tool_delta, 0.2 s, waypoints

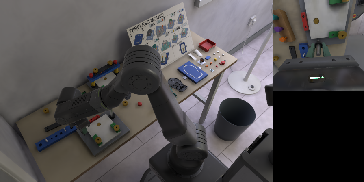R -265 872 497, 1 100 0, 62 0 -78, 26. Base. Camera 945, -2 77 63, 100 2 0

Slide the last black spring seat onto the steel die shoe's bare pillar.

R500500522501500500475 B500500500
